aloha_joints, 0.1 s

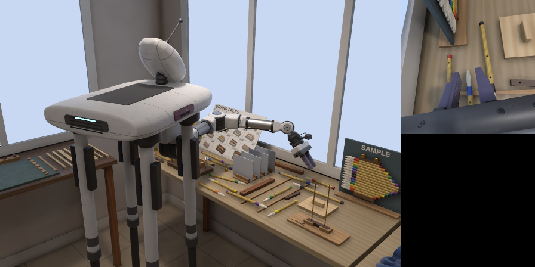R joints 1 94 93 80 68 51 27, 664 -532 900, -13 -64 -76, -98 20 0, 26. Torso joints 573. Base. Camera -1072 -856 1665, 83 45 -33, 48 -88 -1
[0.015, 1.646, 1.619, 1.392, 1.179, 0.884, 0.480, 0.24, 0.573, 0.000, 0.000, 0.000]

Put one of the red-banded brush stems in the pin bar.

[0.134, 1.560, 1.545, 1.033, 1.082, 1.083, 0.860, 0.24, 0.573, 0.000, 0.000, 0.000]
